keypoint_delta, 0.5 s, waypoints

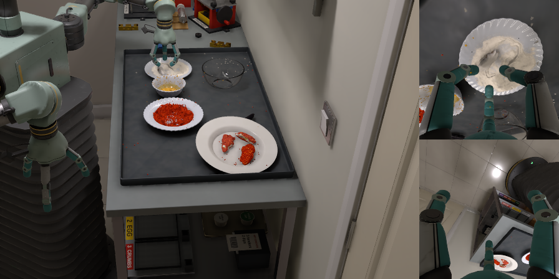R -348 879 1017, 0 100 0, -6 0 100, 142, tips 0 -82 147, 71 41 147, -71 41 147. L -143 1043 1963, 0 100 0, -9 0 100, 43, tips 0 30 147, 26 -15 146, -26 -15 146. Base. Camera 1108, 2 59 81, 100 -3 0

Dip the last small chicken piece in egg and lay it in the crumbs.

R500500500500500500500500500t500499500 L485513502552500473449500526t500499500i500500500m500500500 B500500500
